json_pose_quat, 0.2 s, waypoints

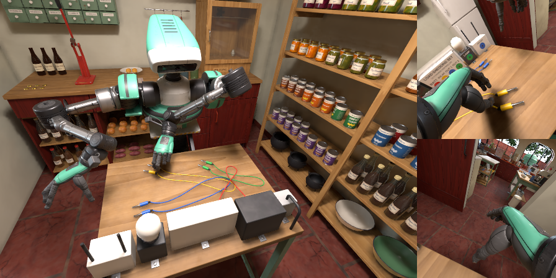R 477 -415 105, 31 -14 -94, 5 -98 17, 96, tips 15 -12 123, 21 106 124, 4 106 125, -13 107 122, -28 104 102. L 314 -124 53, 12 -19 -97, -92 35 -18, 23, tips 15 -27 124, 24 -66 125, 6 -66 125, -10 -40 66, -22 -39 60. Base. Camera 980 -132 658, -77 28 -58, 30 95 5
{"right": {"position": [0.477, -0.415, 0.105], "rotation": [0.079, 0.984, 0.039, 0.156], "gripper": 0.096, "thumb": [0.015, -0.012, 0.123], "index": [0.021, 0.106, 0.124], "middle": [0.004, 0.106, 0.125], "ring": [-0.013, 0.107, 0.122], "little": [-0.028, 0.104, 0.102]}, "left": {"position": [0.314, -0.124, 0.053], "rotation": [0.006, 0.559, -0.821, 0.113], "gripper": 0.023, "thumb": [0.015, -0.027, 0.124], "index": [0.024, -0.066, 0.125], "middle": [0.006, -0.066, 0.125], "ring": [-0.010, -0.040, 0.066], "little": [-0.022, -0.039, 0.060]}, "base": [0.000, 0.000, 0.000]}

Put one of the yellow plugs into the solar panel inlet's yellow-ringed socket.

{"right": {"rotation": [0.078, 0.983, 0.041, 0.159]}, "left": {"position": [0.316, -0.135, 0.043], "rotation": [0.007, 0.561, -0.823, 0.082], "gripper": 0.024, "index": [0.024, -0.065, 0.125], "middle": [0.007, -0.067, 0.125]}}
